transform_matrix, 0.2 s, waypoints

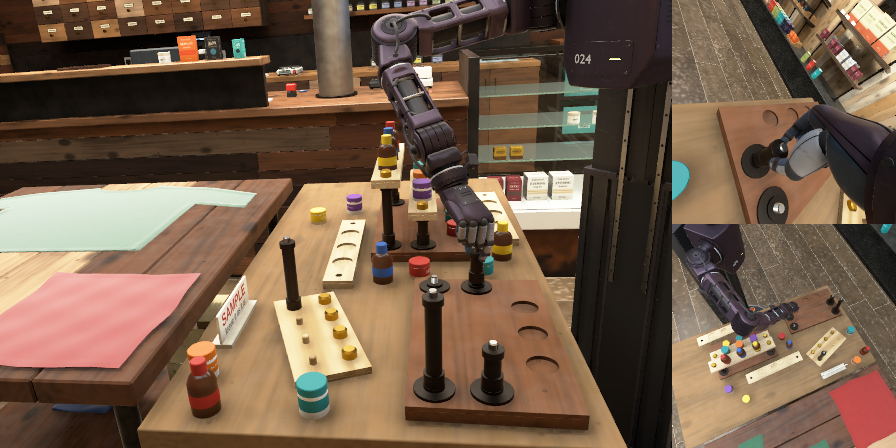R 412 -8 93, -2 0 -100, 11 99 -1, 11, tips 12 23 104, 12 56 105, 6 37 52, -9 36 47, -18 35 43. Base. Camera 1058 610 477, -48 -81 -34, -84 54 -7
matrix: -0.994 0.112 -0.018 0.412 0.112 0.994 -0.004 -0.008 0.018 -0.006 -1.000 0.093; gripper: 0.011; thumb: 0.012 0.023 0.104; index: 0.012 0.056 0.105; middle: 0.006 0.037 0.052; ring: -0.009 0.036 0.047; little: -0.018 0.035 0.043
base: 0.000 0.000 0.000

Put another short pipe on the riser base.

matrix: -0.954 0.300 -0.020 0.412 0.300 0.954 0.000 -0.008 0.019 -0.006 -1.000 0.093; gripper: 0.000; thumb: 0.016 0.042 0.098; index: 0.016 0.036 0.098
